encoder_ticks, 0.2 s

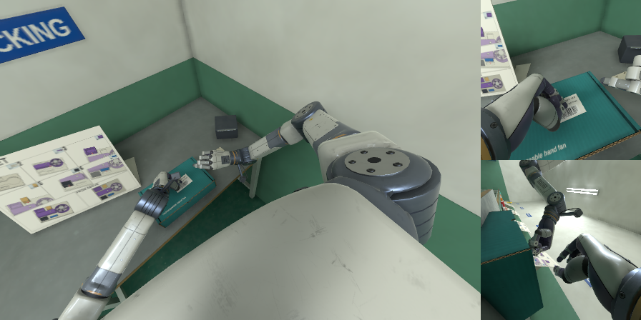R joints 54 43 -113 71 -137 -71 157, 513 -120 923, 66 71 -24, -36 58 73, 2, tips 15 35 124, 16 59 126, 7 44 74, -10 40 66, -21 39 60. L joints 25 21 -59 99 2 -55 82, 518 -22 874, 10 -46 -88, -99 -12 -5, 0, tips 21 -44 80, 19 -41 122, 6 -44 74, -10 -40 66, -23 -39 60. Torso joints 818. Base. Camera 106 -42 1517, 45 -33 -83, -60 -80 0
2664,2533,760,2854,491,1241,3837,2,15,35,124,16,59,126,7,44,74,-10,40,66,-21,39,60,2327,2292,1382,3176,2072,1417,2977,0,21,-44,80,19,-41,122,6,-44,74,-10,-40,66,-23,-39,60,818,0,0,2048

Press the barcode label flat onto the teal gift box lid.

2664,2532,760,2853,491,1241,3837,2,15,35,124,16,59,126,7,44,74,-10,40,66,-21,39,60,2316,2328,1393,3198,2087,1430,2970,0,21,-44,80,18,-42,122,6,-44,74,-10,-40,67,-22,-39,60,818,0,0,2048
